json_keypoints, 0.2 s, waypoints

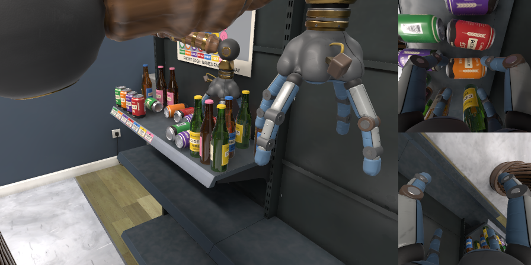R 503 -646 299, 0 0 -100, 0 100 0, 195, tips 0 -110 179, 109 0 179, 0 109 179, -109 0 179. L 804 -40 91, -1 10 -99, 64 77 7, 107, tips 0 63 179, 63 0 179, 0 -63 179, -63 0 179. Base. Camera 81 -921 502, 53 76 -38, 82 -57 1
{"right": {"points": [503.6, -646.2, 418.7, 503.3, -753.7, 298.6, 503.3, -538.3, 298.9], "thumb": [0.0, -109.6, 178.9], "index": [109.4, 0.0, 179.0], "middle": [0.0, 109.4, 179.0], "ring": [-109.4, 0.0, 179.0]}, "left": {"points": [805.9, -52.3, 210.4, 845.1, 8.7, 95.6, 763.9, -88.6, 86.5], "thumb": [0.0, 63.5, 178.7], "index": [63.1, -0.4, 179.0], "middle": [0.1, -63.3, 178.5], "ring": [-63.3, -0.1, 178.7]}, "base": [0.0, 0.0, 0.000]}

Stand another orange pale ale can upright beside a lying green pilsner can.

{"right": {"points": [503.8, -646.0, 418.6, 503.7, -753.6, 298.5, 503.7, -538.2, 298.7]}, "left": {"points": [805.8, -48.3, 180.7, 845.0, 12.3, 65.8, 763.9, -84.6, 56.9], "thumb": [0.0, 62.1, 178.7], "index": [61.8, -0.4, 179.0], "middle": [0.1, -62.4, 178.6], "ring": [-62.0, -0.1, 178.8]}, "base": [0.0, 0.2, 0.000]}
